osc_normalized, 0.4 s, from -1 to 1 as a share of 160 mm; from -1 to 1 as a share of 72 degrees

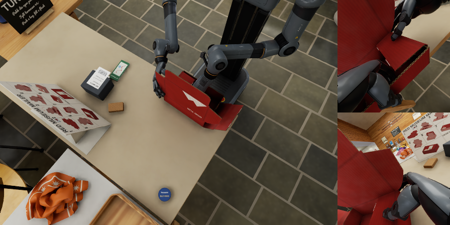R 568 -75 889, 19 91 -37, 97 -22 -5, 64, tips 19 11 125, 27 89 125, 6 94 125, -18 106 122. L 458 39 822, -15 2 -99, -98 15 15, 40, tips 17 -18 123, 26 -74 124, 6 -75 124, -15 -76 121. Base. Camera 930 245 1821, -26 -24 -93, -61 79 -4

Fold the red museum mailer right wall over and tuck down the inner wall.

[0.019, -0.040, -0.035, 0.043, 0.086, -0.097, -0.83, 0.003, -0.113, -0.005, 0.006, 0.094, -0.005, 0.000, 0.079, 0.001, -0.001, -0.018, -0.007, 0.000, 0.000, 0.000, 0.000, 0.000, 0.000, 0.07, 0.000, 0.003, 0.007, 0.000, -0.006, 0.000, 0.000, 0.000, 0.000, 0.000, 0.000, 0.000, -0.001, 0.000, 0.001]
